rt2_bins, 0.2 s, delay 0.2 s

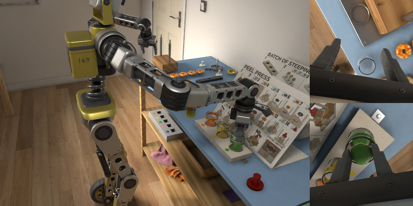R 451 -490 88, 0 0 -100, -61 -79 0, 36. L 383 367 170, 26 32 -91, 78 -62 0, 72. Base. Camera -163 -1164 716, 31 81 -49, 93 -35 0

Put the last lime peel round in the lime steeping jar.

0 128 128 128 128 128 128 134 128 128 128 128 128 128 88 128 128 128
